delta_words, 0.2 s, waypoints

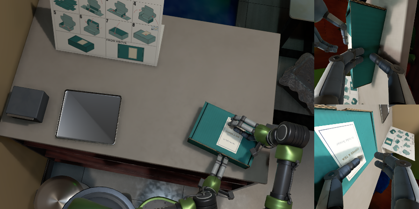R 285 1258 307, -72 55 43, -43 -83 35, 33, tips 0 -24 145, 12 26 146, -12 26 146. L 237 1319 191, 41 37 84, -16 93 -33, 13, tips 0 16 145, 12 -14 146, -12 -15 146. Base. Camera 1365, 0 96 29, 100 0 0

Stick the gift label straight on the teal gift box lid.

R left 12 down 2 near 24 cw 1 open 6t500494501i500500500m500502500 L away 1 tipnear 1 close 1t500500500i500500500m500499500 B500500500
